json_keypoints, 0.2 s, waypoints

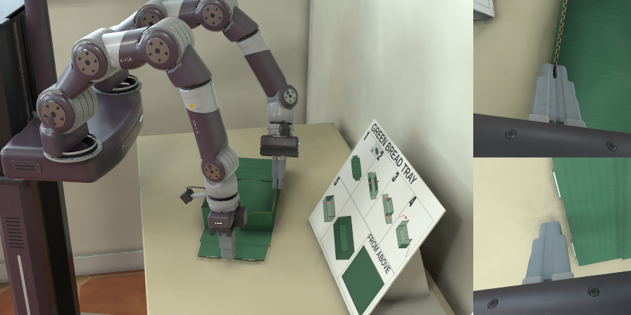R 423 -270 33, 6 1 -100, 11 99 2, 0. L 511 9 57, 0 -52 -85, -100 1 -1, 2. Base. Camera 635 -1638 980, -12 88 -46, 99 13 -1
{"right": {"points": [415.7, -270.8, 153.1, 422.1, -279.6, 33.2, 424.2, -259.7, 33.5]}, "left": {"points": [510.6, 71.3, 159.1, 499.7, 9.0, 56.6, 521.5, 8.8, 56.7]}, "base": [0.0, 0.0, 0.000]}

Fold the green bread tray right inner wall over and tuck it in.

{"right": {"points": [416.8, -271.0, 148.2, 423.0, -279.9, 28.3, 425.1, -260.0, 28.6]}, "left": {"points": [508.9, 69.5, 150.5, 499.3, 7.5, 47.7, 519.3, 7.5, 47.7]}}
